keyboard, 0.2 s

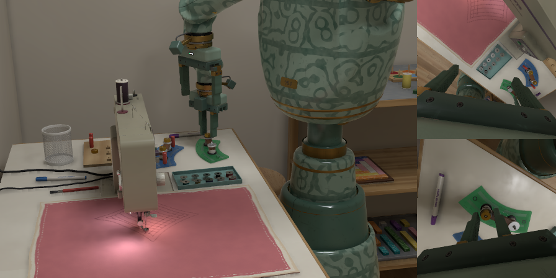R -13 646 1927, 0 100 1, 76 1 -65, 29. L -28 444 1605, 0 100 0, -63 0 78, 110. Base. Camera 696, -1 33 94, 100 2 0

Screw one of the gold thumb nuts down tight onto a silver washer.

-
